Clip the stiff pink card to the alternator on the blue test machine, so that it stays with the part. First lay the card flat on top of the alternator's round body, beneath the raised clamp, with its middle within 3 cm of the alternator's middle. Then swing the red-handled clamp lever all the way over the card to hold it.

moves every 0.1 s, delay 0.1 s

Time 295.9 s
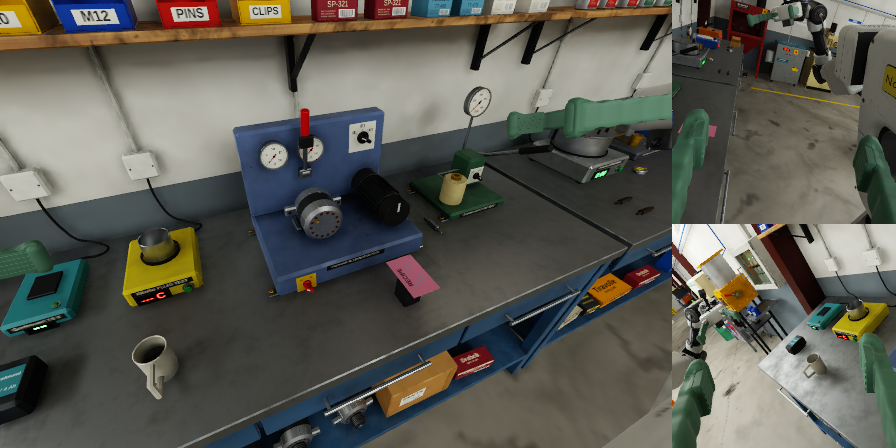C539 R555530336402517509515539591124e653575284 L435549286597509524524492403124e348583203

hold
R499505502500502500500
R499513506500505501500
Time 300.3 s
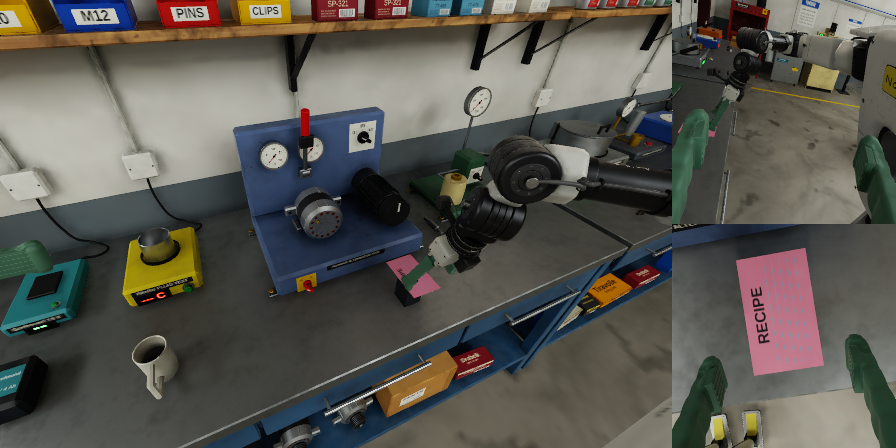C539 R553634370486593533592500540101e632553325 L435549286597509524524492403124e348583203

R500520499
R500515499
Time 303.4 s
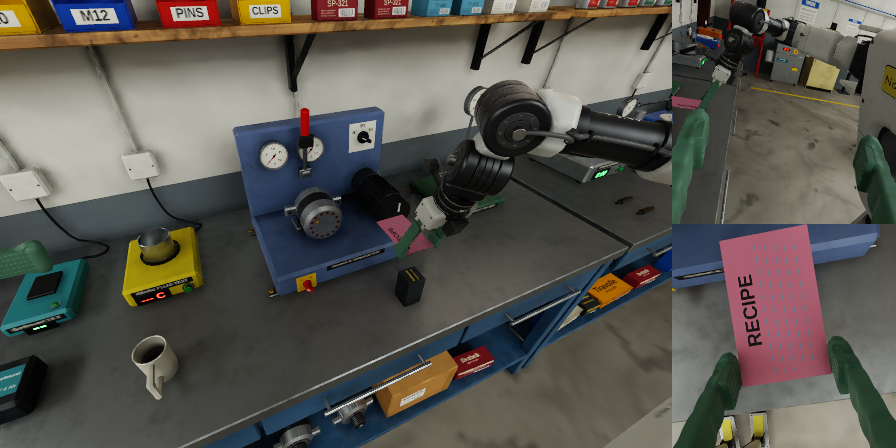C539 R541611379485593533592500540075e620538335 L435549286597509524524492403124e348583203

R460483532e457468521
R457492535e456469518
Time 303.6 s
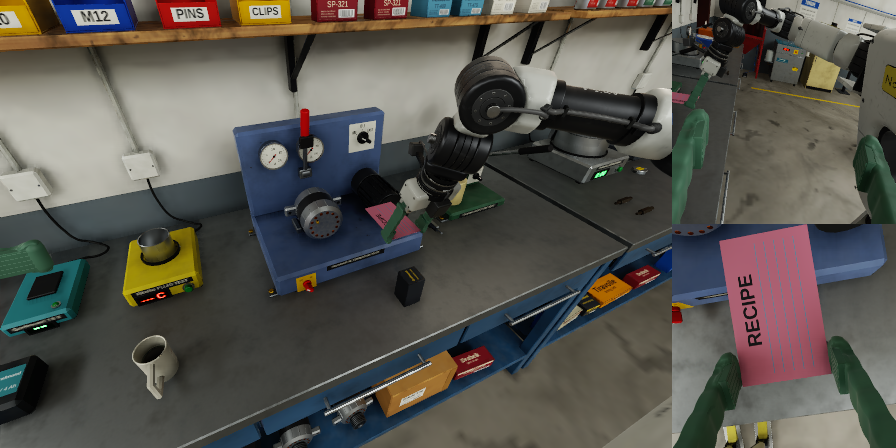C539 R533608386486594532592500540075e611532339 L435549286597509524524492403124e348583203

R457497535e454471515
R458501535e452482514
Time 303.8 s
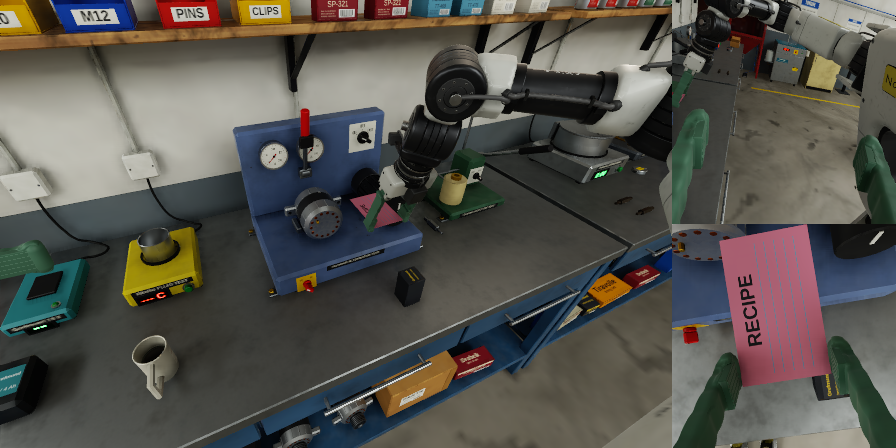C539 R524607393486594532592500540075e601525343 L435549286597509524524492403124e348583203

R458503535e450496514
R457505535e449502512
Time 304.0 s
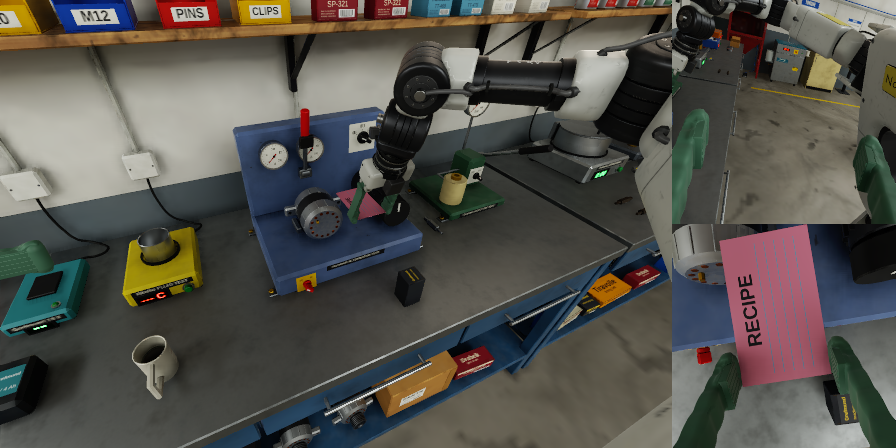C539 R517607399486594532592500540075e595524344 L435549286597509524524492403124e348583203

R456505535e447503509
R457505534
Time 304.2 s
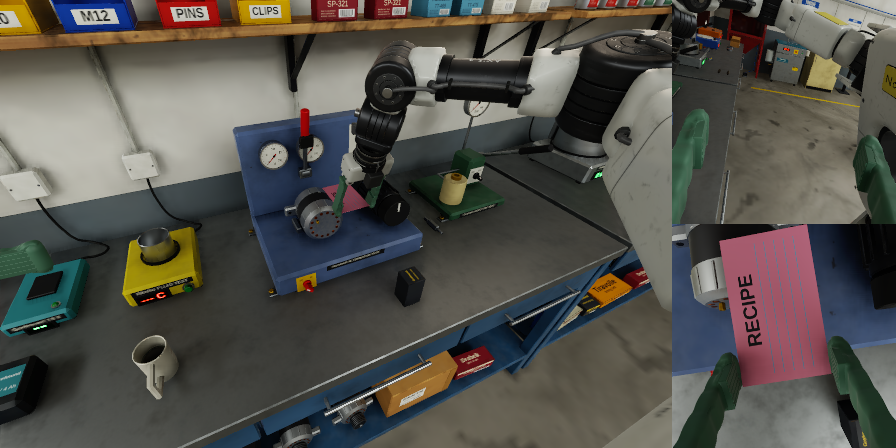C539 R508608407486594532592500540075e584524347 L435549286597509524524492403124e348583203

R461505531
R469505525
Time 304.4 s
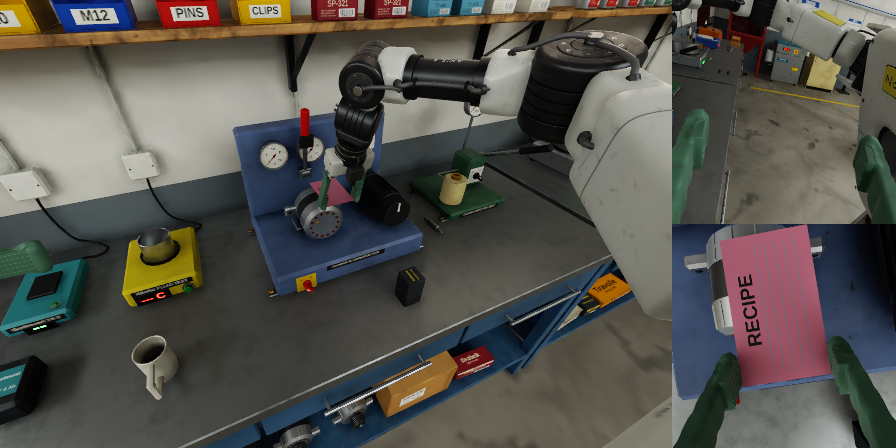C539 R499608414486594532592500540075e572524348 L435549286597509524524492403124e348583203

R478504517
R489503509
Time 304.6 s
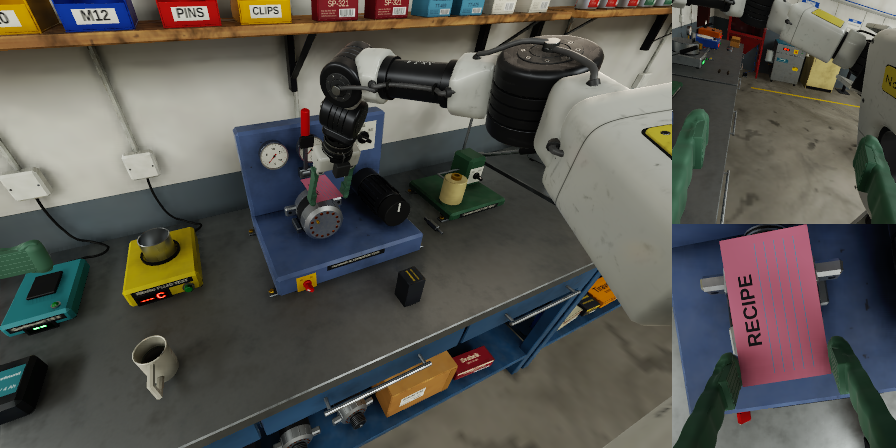C539 R492609419486594532592500540075e558526348 L435549286597509524524492403124e348583203

R497502503
hold
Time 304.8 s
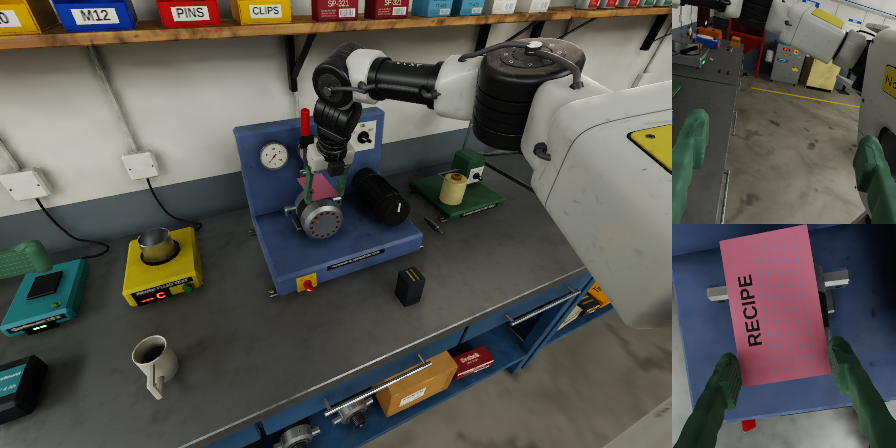C539 R491609420486593533592500540075e557526348 L435549286597509524524492403124e348583203

hold
hold
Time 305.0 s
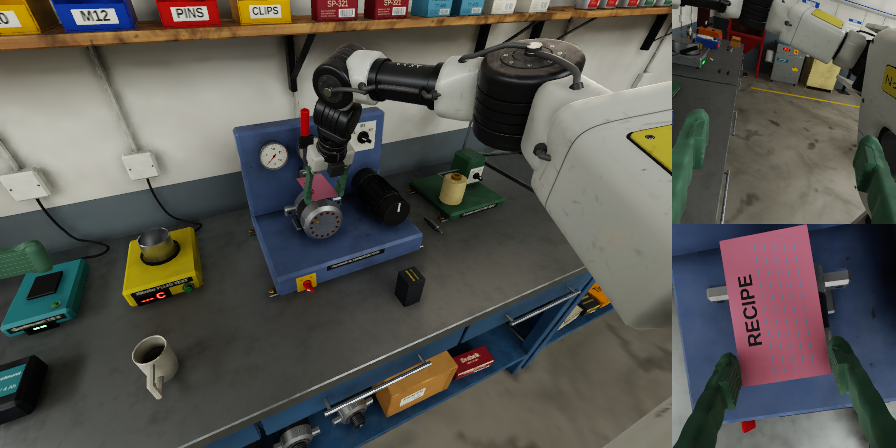C539 R491610420486593533592500540075e557526348 L435549286597509524524492403124e348583203

hold
R500506500
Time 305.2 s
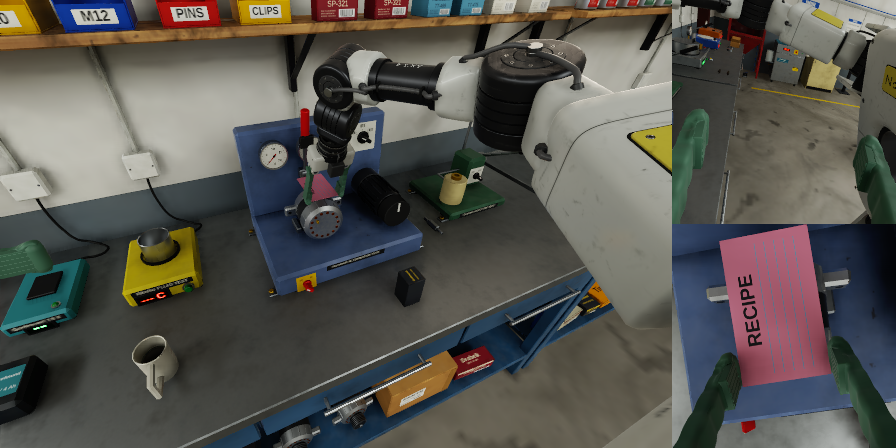C539 R491610420486593533592500540075e557527348 L435549286597509524524492403124e348583203

R500511499
R500514499
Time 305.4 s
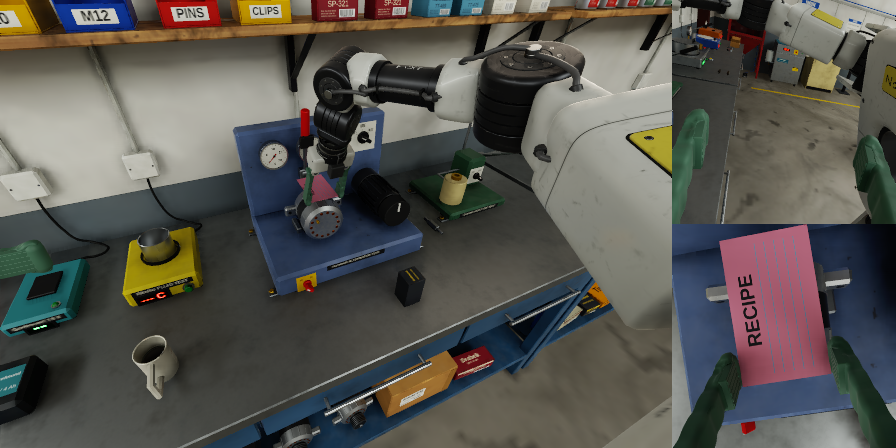C539 R491611420486593533592500540075e557527348 L435549286597509524524492403124e348583203

R500512500
R500511500
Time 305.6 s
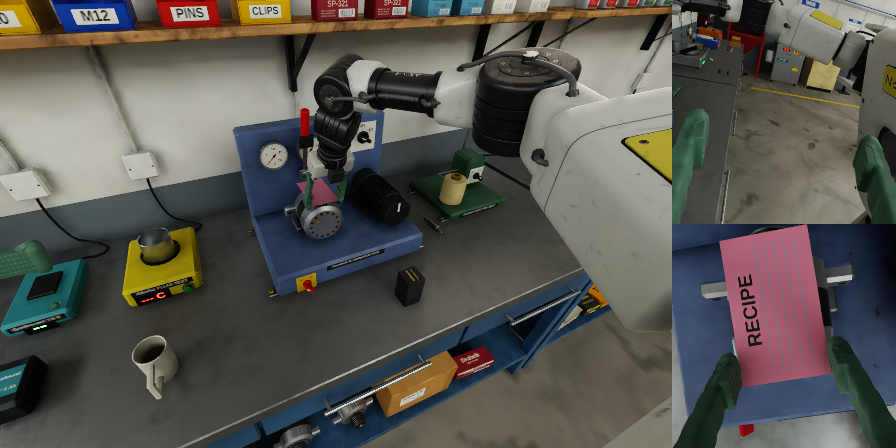C539 R491615420486593533592500540075e557529349 L435549286597509524524492403124e348583203

R500508499
R500504499
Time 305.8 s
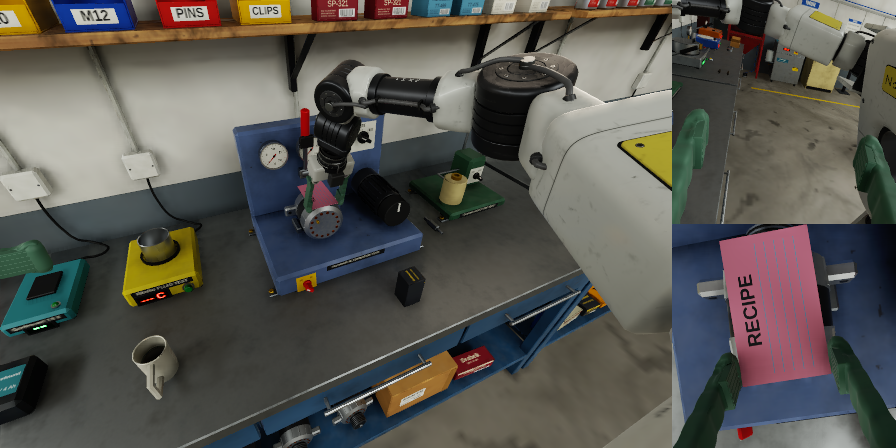C539 R491616420486593533592500540075e557530349 L435549286597509524524492403124e348583203

R500501500500500500515
hold
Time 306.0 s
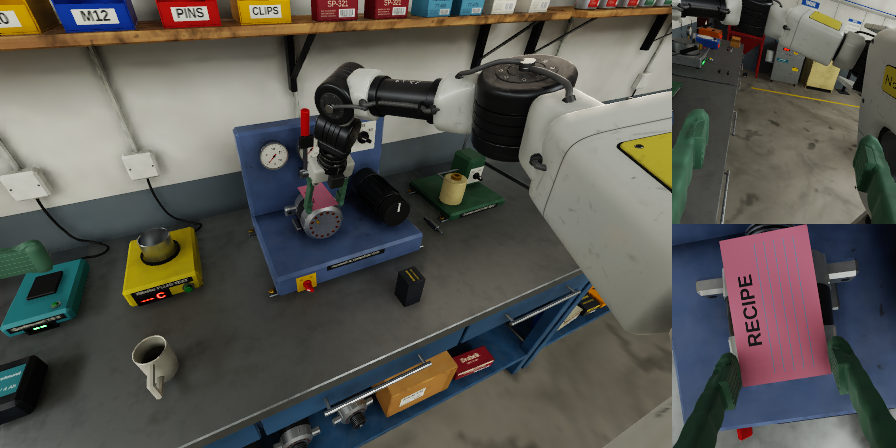C539 R491617420486593533592500540075e557531349 L435549286597509524524492403124e348583203

hold
hold
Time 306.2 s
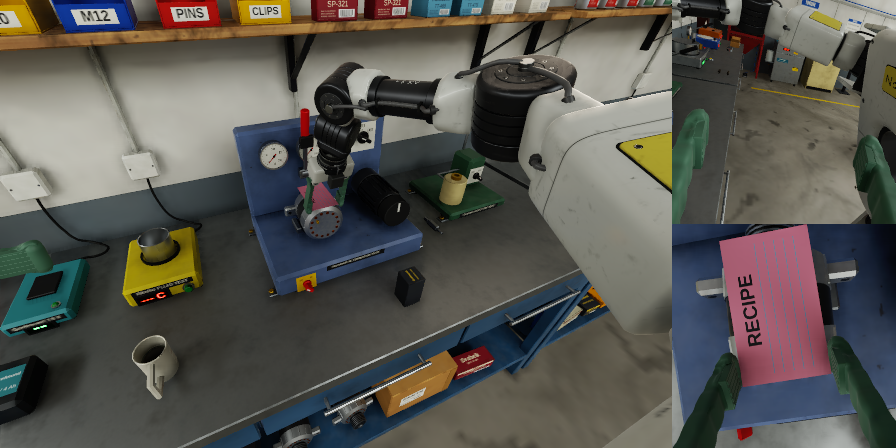C539 R491617420486593533592500540079e557531349 L435549286597509524524492403124e348583203

hold
hold
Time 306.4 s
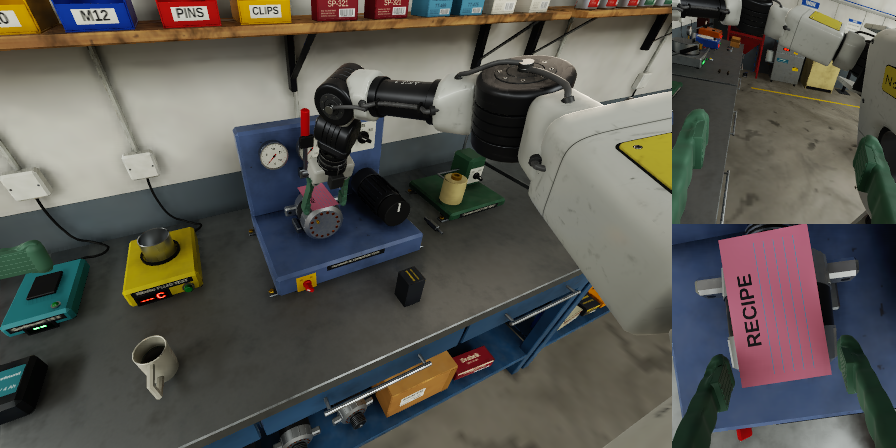C539 R491617420486593533592500540091e557531349 L435549286597509524524492403124e348583203

hold
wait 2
R500492500
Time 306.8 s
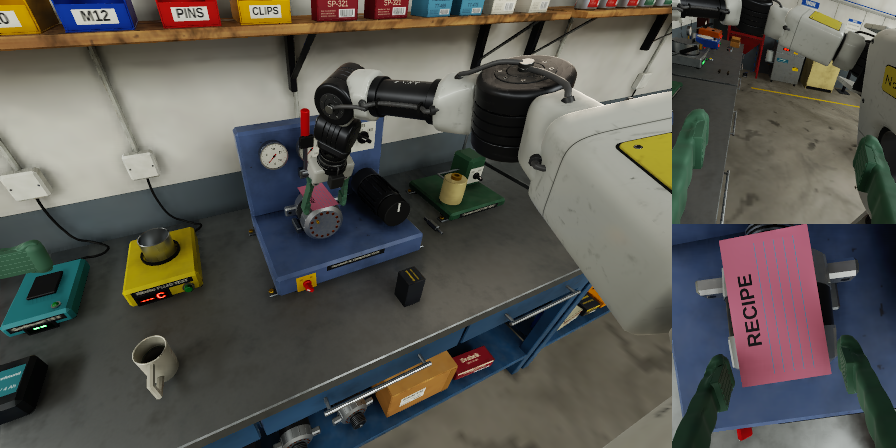C539 R491617420486593533592500540091e557531349 L435549286597509524524492403124e348583203

R500481501501500501500
R499468503505500503500
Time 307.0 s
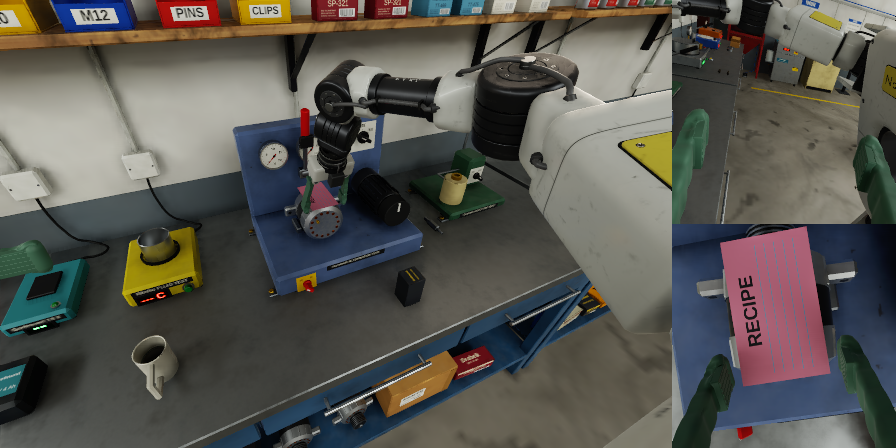C539 R491614420486593533592500540091e557530349 L435549286597509524524492403124e348583203

R498461506510500504495
R497458509514500506500
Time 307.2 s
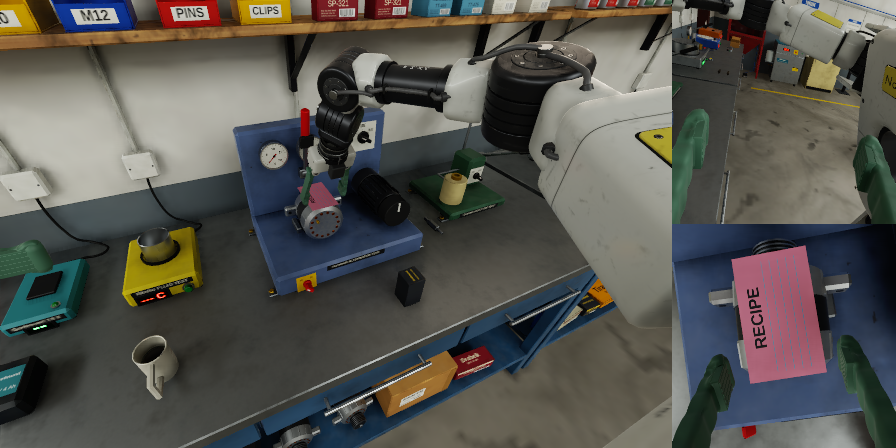C539 R491607421483591538592500540091e560527348 L435549286597509524524492403124e348583203

R496461511516500507485
R495465514516500508500e526490498
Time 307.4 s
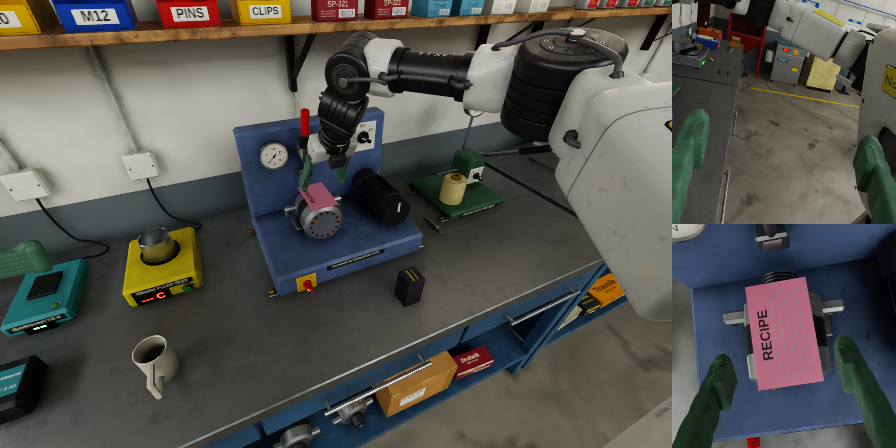C539 R490598423480585548592500540083e566524348 L435549286597509524524492403124e348583203

R494467517517500508486
R493469519517500507500
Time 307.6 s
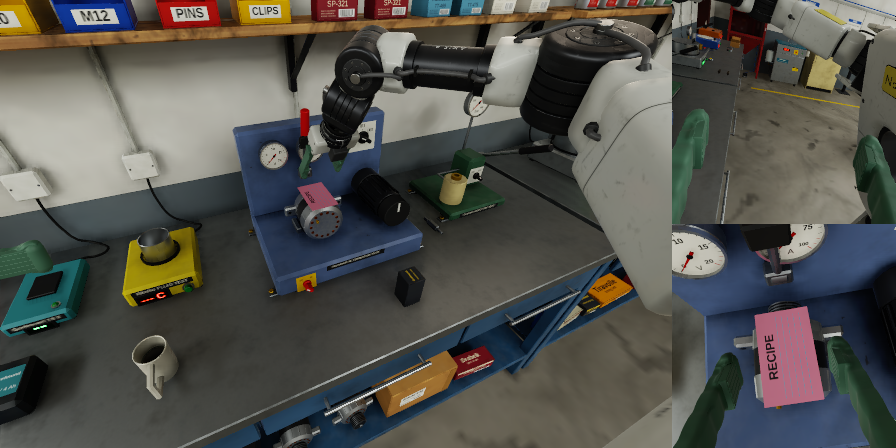C539 R489591426475578558592500540073e572521348 L435549286597509524524492403124e348583203

R492470520517499507487
R491469523516499507500
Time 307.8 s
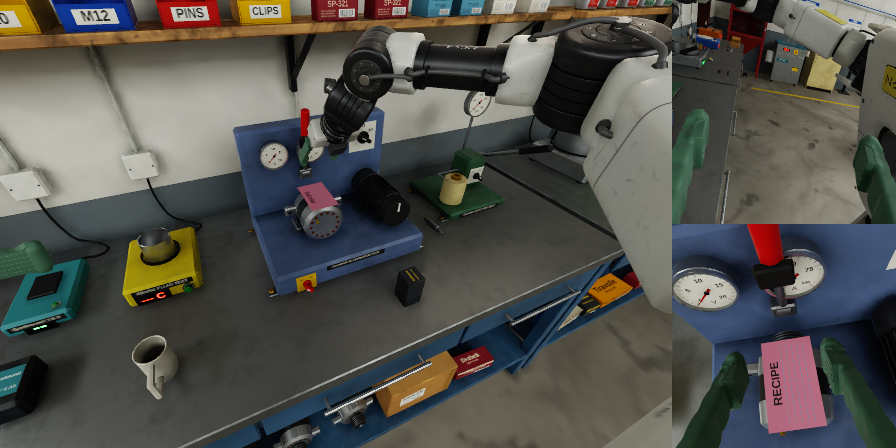C539 R487582431470566569592500540056e577521347 L435549286597509524524492403124e348583203

R492470525515500507500
R493475521512500506500
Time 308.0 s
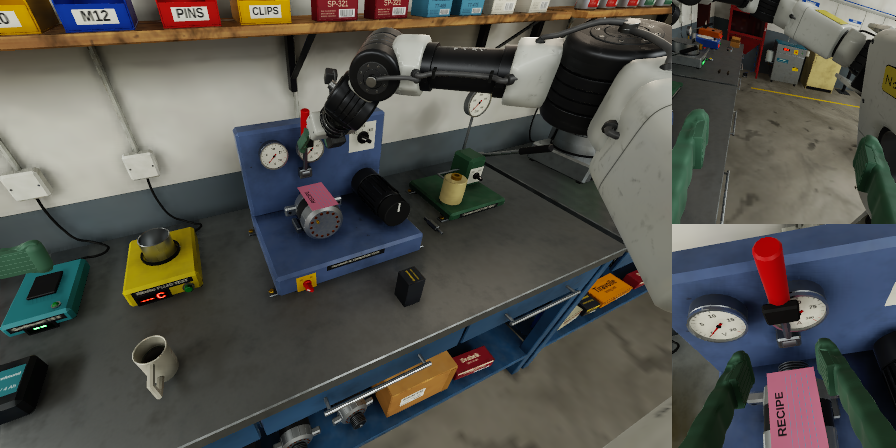C539 R485576437467557576592500540055e578521347 L435549286597509524524492403124e348583203

R495483515508500504500
R497491508
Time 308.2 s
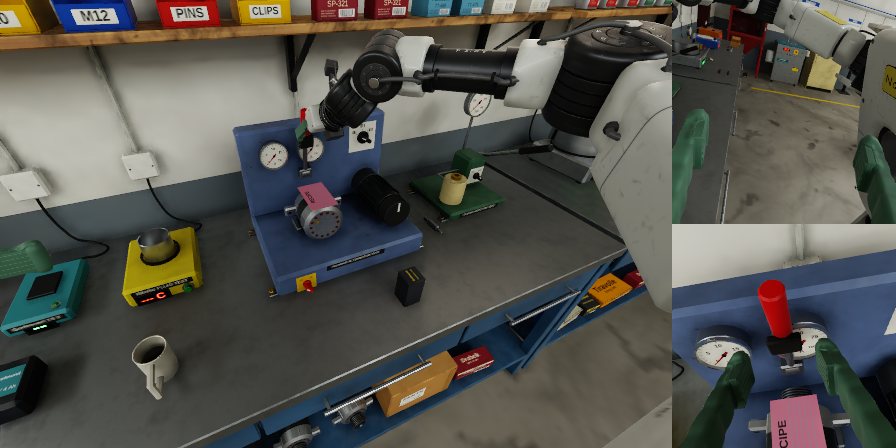C539 R484572439466552578592500540055e579522347 L435549286597509524524492403124e348583203

R498497503
hold
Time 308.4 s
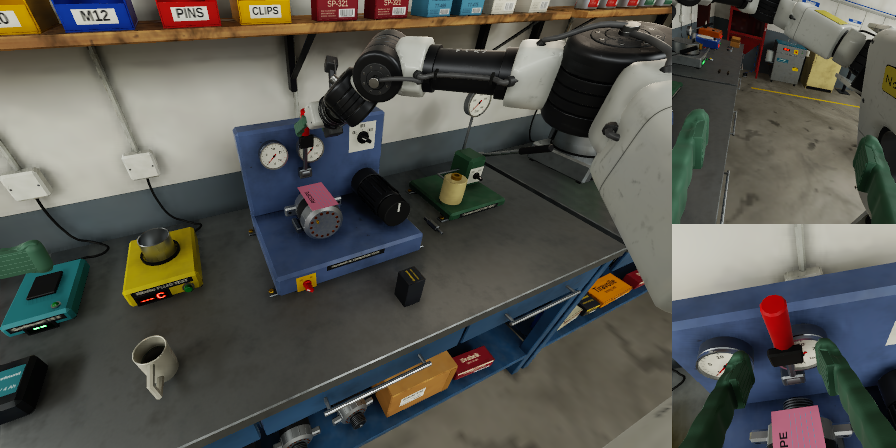C539 R484571441465550579592500540055e579522347 L435549286597509524524492403124e348583203

R500500500
R500500501
R498500505
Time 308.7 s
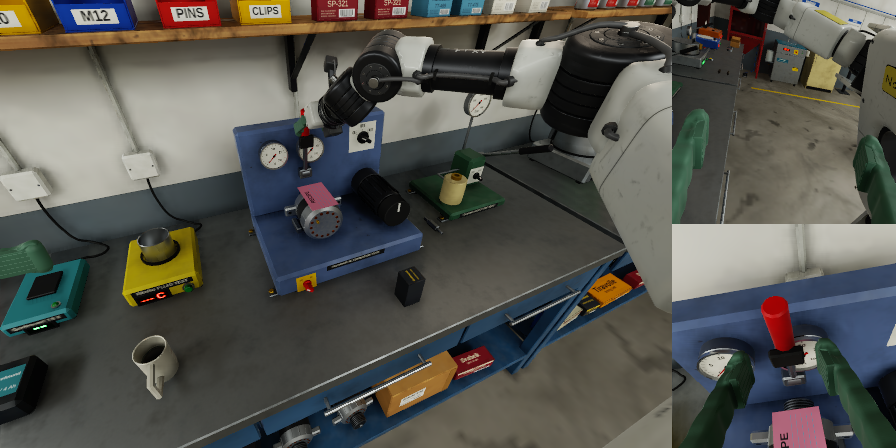C539 R484571441465550579592500540055e579522347 L435549286597509524524492403124e348583203

R495499511500500500493
R491498518
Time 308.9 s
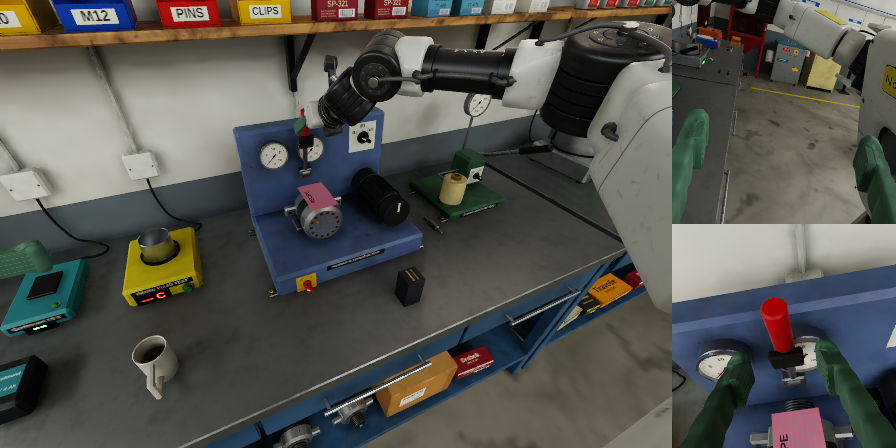C539 R483571442465550579592500540055e576522348 L435549286597509524524492403124e348583203

R489498522500500500491
R491499520
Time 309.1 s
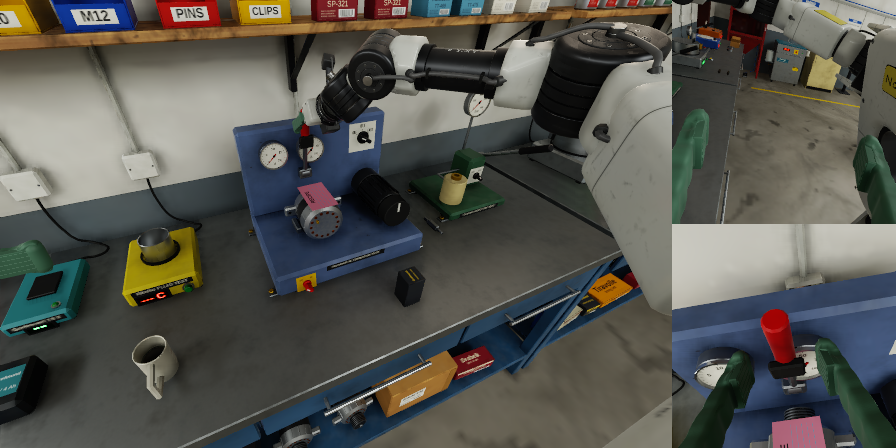C539 R482570445465550579592500540054e574522348 L435549286597509524524492403124e348583203

R494498515
R497498507
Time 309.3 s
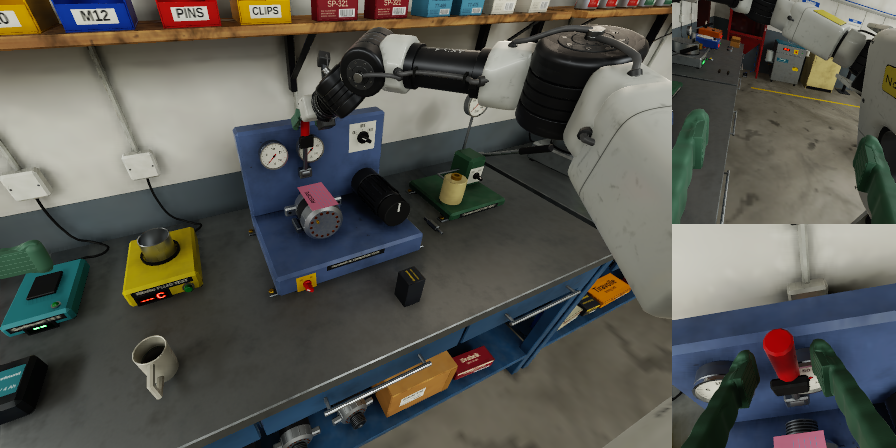C539 R479570451465551579592500540046e569523348 L435549286597509524524492403124e348583203

hold
hold
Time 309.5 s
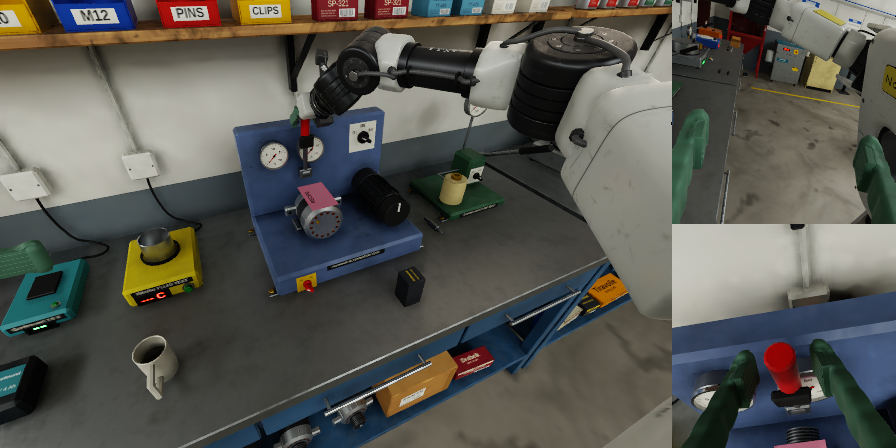C539 R479570452465550579592500540046e568523348 L435549286597509524524492403124e348583203

R500500500500500500467
hold
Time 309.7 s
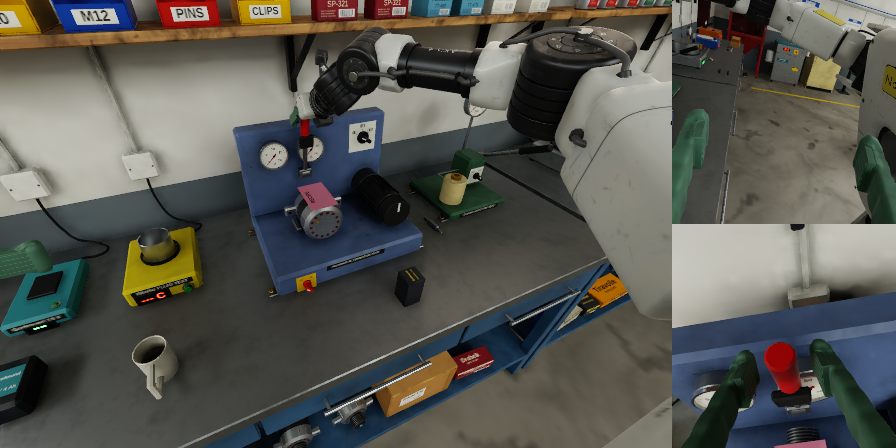C539 R479570452465550579592500540046e568523348 L435549286597509524524492403124e348583203

hold
hold
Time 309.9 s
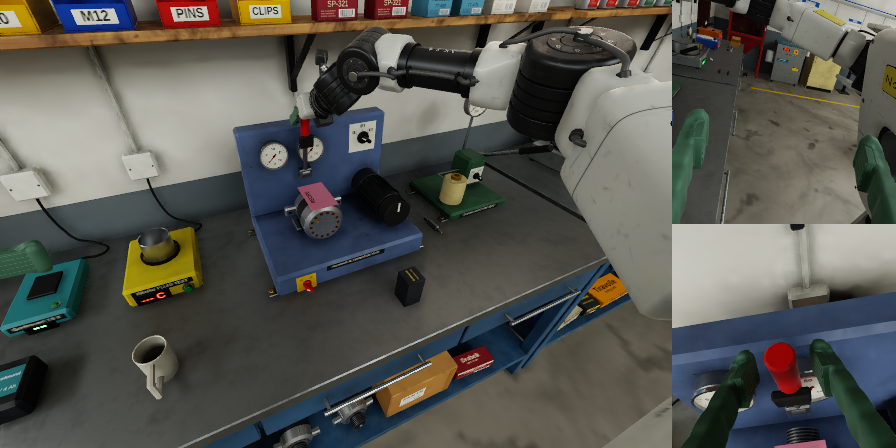C539 R479570452465550579592500540046e568523348 L435549286597509524524492403124e348583203

hold
hold
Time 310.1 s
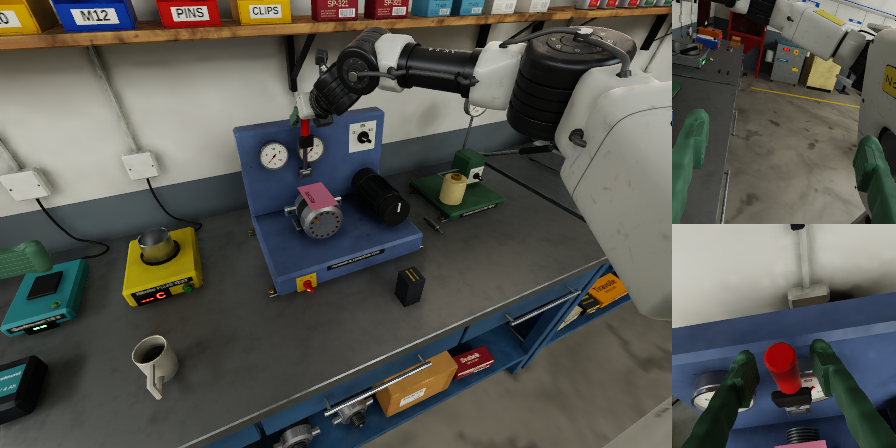C539 R479570452465550579592500540040e568523348 L435549286597509524524492403124e348583203

hold
hold
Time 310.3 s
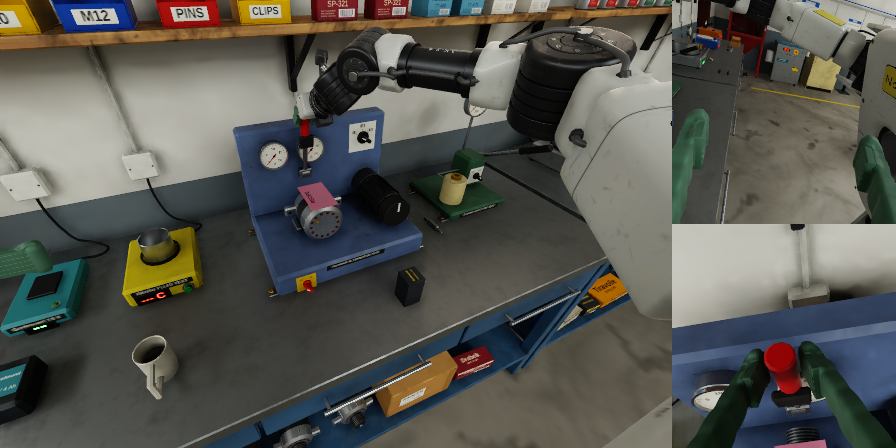C539 R479570452465550579592500540022e568523348 L435549286597509524524492403124e348583203

hold
hold
R502501496499500500500
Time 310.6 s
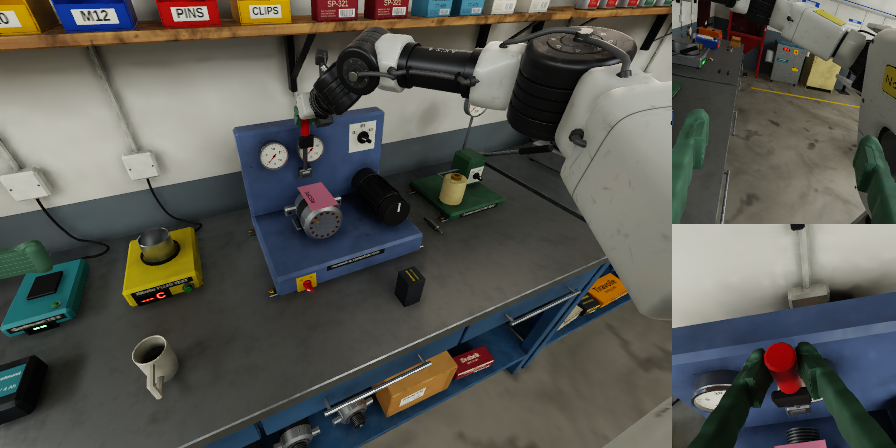C539 R479570452465550579592500540022e568523348 L435549286597509524524492403124e348583203

R505503489498500499500
R510507479495500497500e510492498
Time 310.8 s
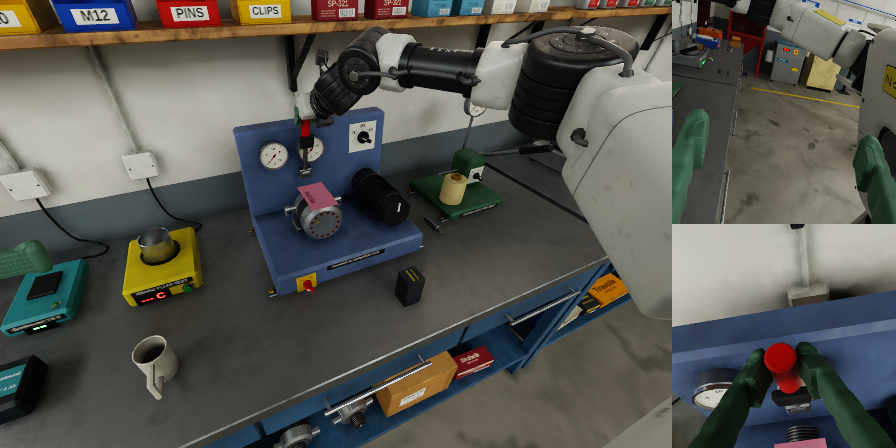C539 R480570450466551579592500540022e570523348 L435549286597509524524492403124e348583203

R514513469492500496500e514489497
R516520464490500496500
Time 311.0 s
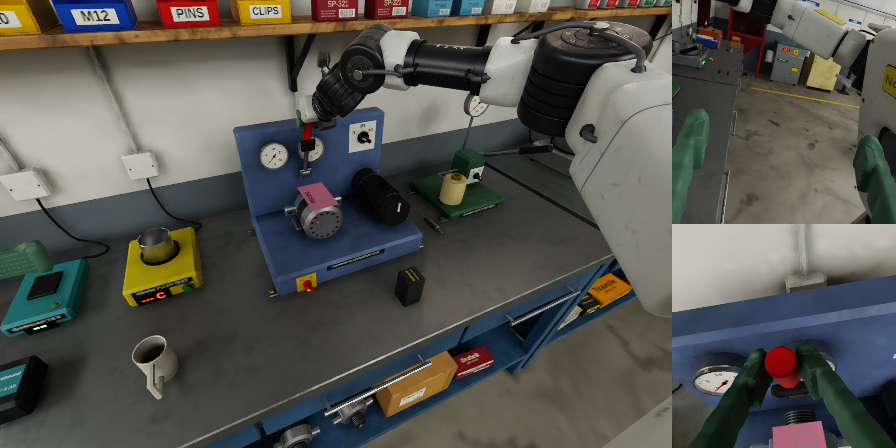C539 R482573444467556576592500540022e573521348 L434549286597509524524492403124e348583203

R516526463489500495500
R515530466488500495500
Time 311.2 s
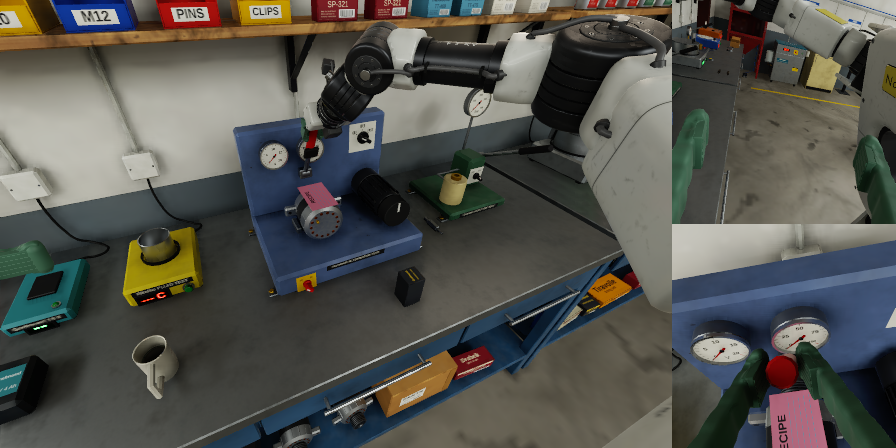C539 R486578436469562572592500540022e576520348 L434549286597509524524492403124e348584203

R513534470488500495500
R512538473488500495500
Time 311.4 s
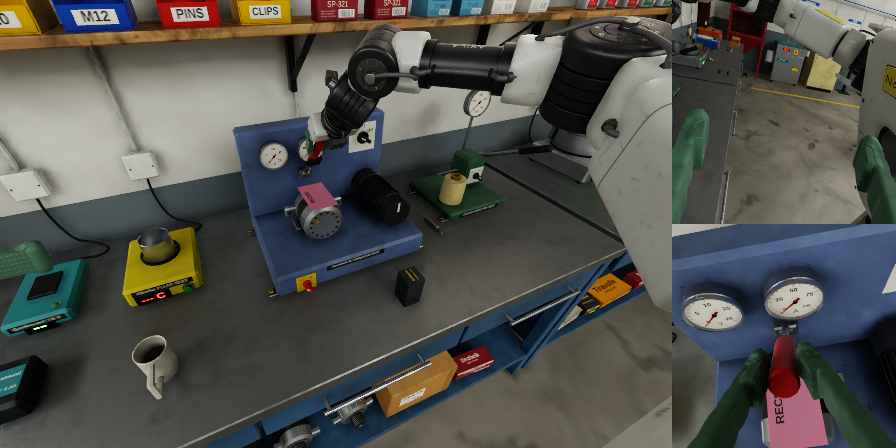C539 R489584429471568567592500540022e578521347 L435549286597509524524492403124e348583203

R510542477488500495500
R508542482489500495500
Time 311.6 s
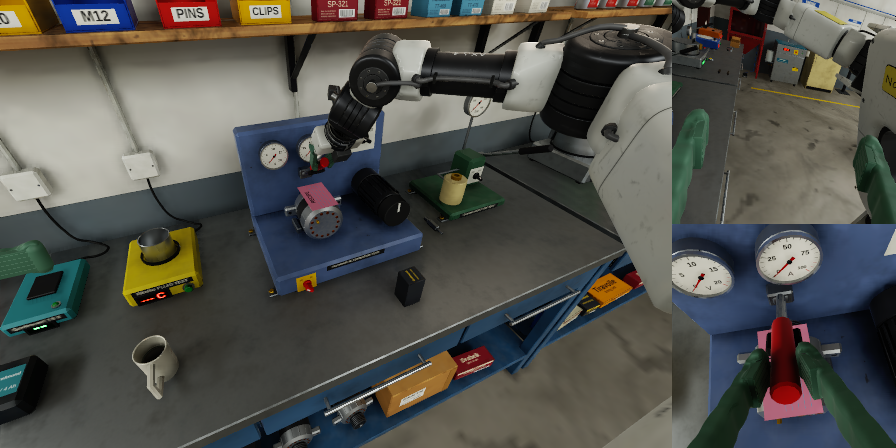C539 R491591425473573563592500540022e579522348 L435549286597509524524492403124e348583203

R505539488491500496500
R503532492493500497500
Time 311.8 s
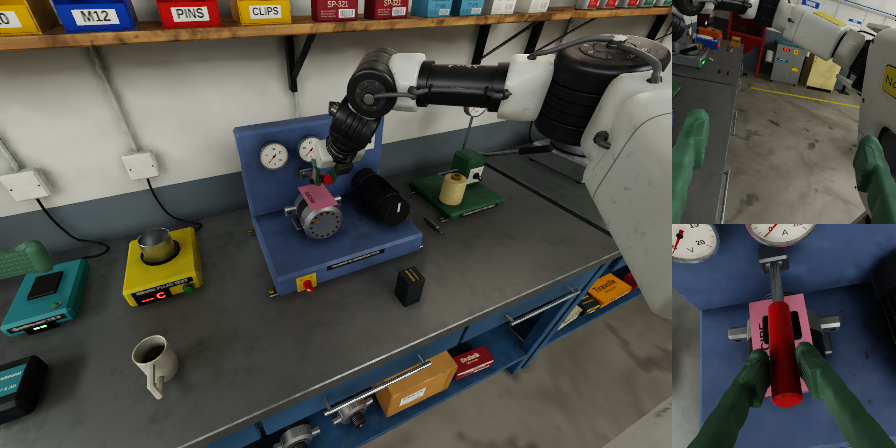C539 R492599421475578557592500540022e578525348 L435549286597509524524492403124e348583203

R502523496495500498500
R501517498496500498500e492502501
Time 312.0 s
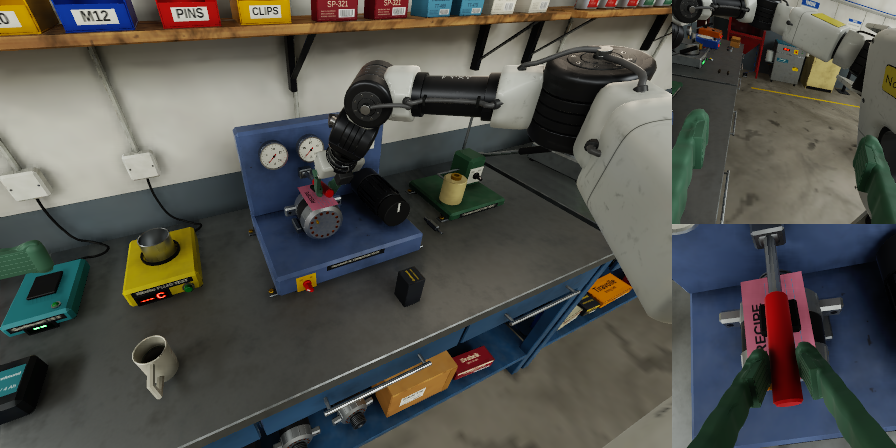C539 R493606420477581553592500540022e577528349 L435549286597509524524492403124e348583203

R500515499496500498500
R500509500
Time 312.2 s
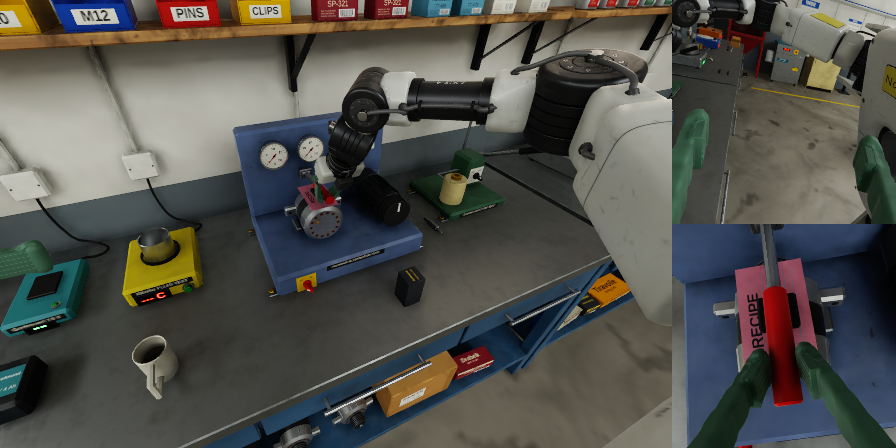C539 R493610419478584550592500540022e574529349 L435549286597509524524492403124e348583203

hold
R500498500500500500500
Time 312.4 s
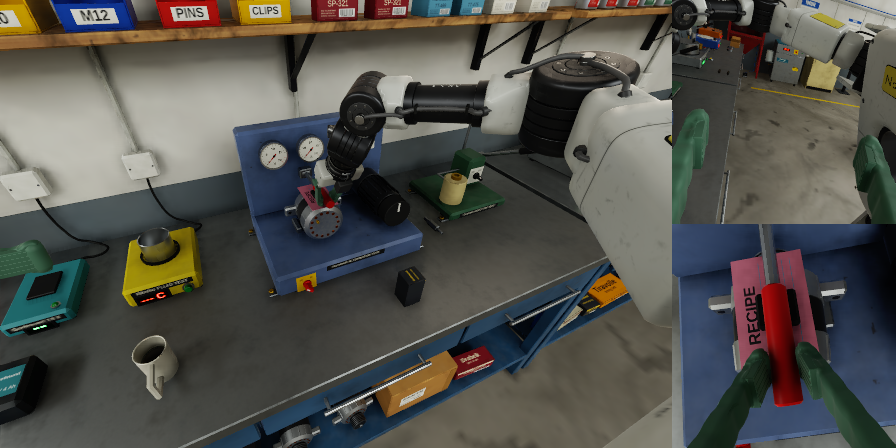C539 R493612419478584550592500540022e574529349 L435549286597509524524492403124e348583203

hold
hold
R500497501500500500524
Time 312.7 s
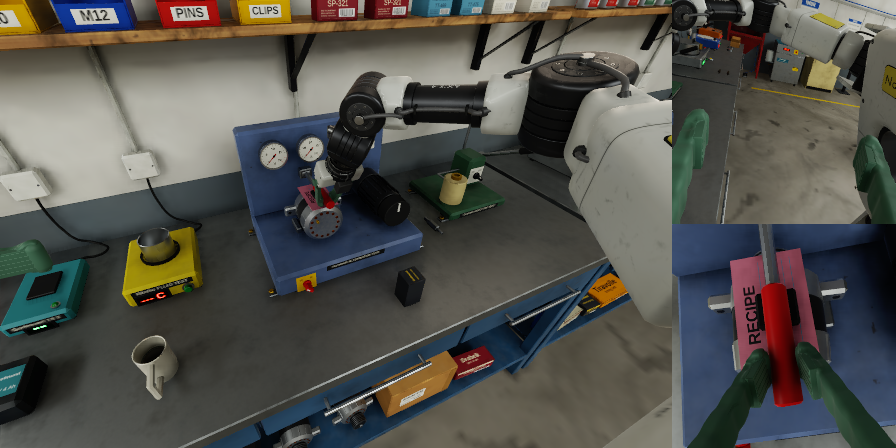C539 R493612419479584550592500540022e574529349 L435549286597509524524492403124e348583203

hold
hold
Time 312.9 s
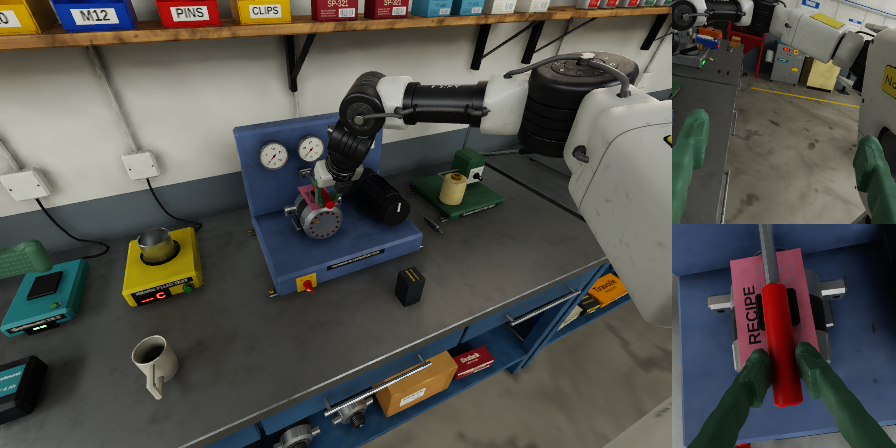C539 R493611419478584550592500540024e574529349 L435549286597509524524492403124e348583203

hold
R500502499
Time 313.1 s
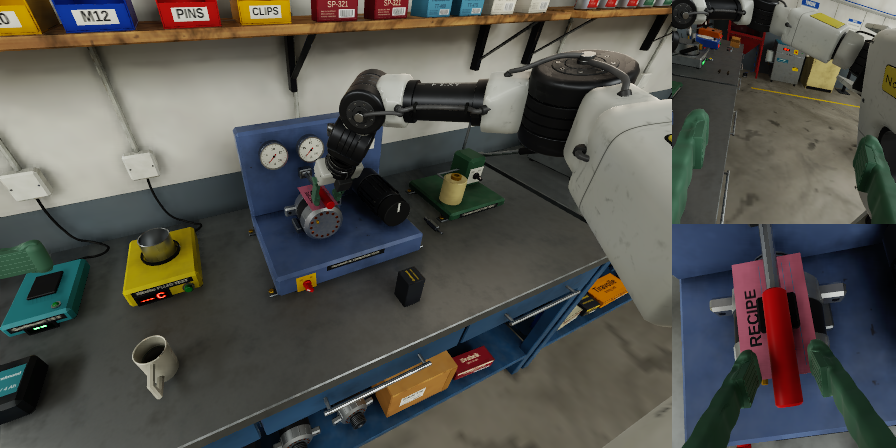C539 R493611420478584550592500540045e574529349 L435549286597509524524492403124e348583203

hold
R501496498
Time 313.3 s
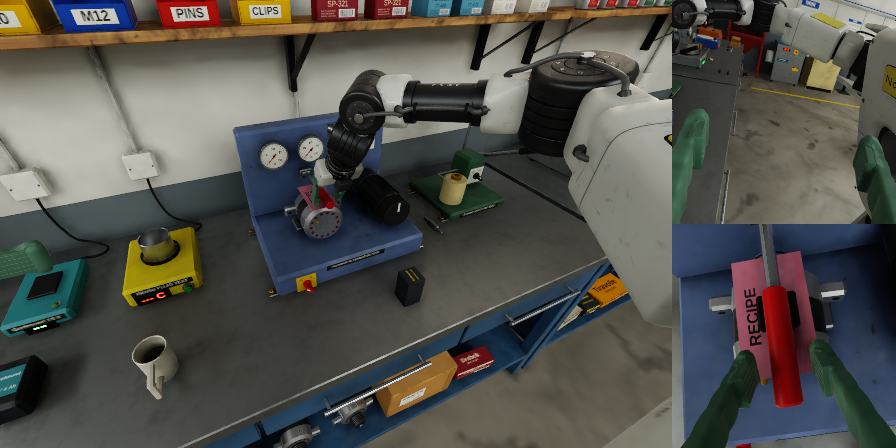C539 R493611419479584550592500540046e574529349 L435549286597509524524492403124e348583203

R502487495499500500500
R505477488497500499511
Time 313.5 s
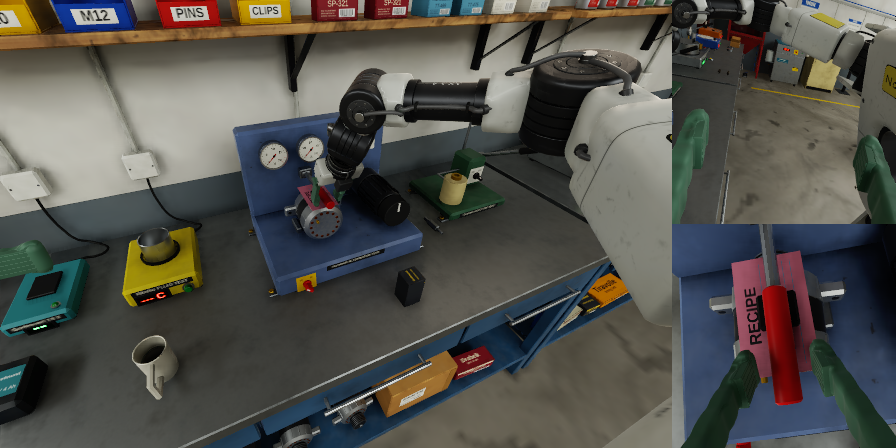C539 R493610419479584549592500540046e574529349 L435549286597509524524492403124e348583203

R509468479495500498500
R513465470494500497523
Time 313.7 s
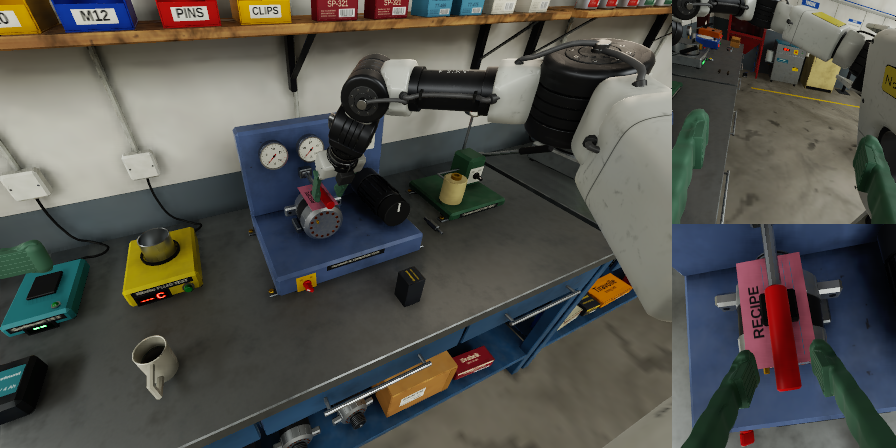C539 R495602414479586547592500540047e576524348 L435549286597509524524492403124e348583203

R517467462492500496500e513473492
R519473458492500496521e512467490
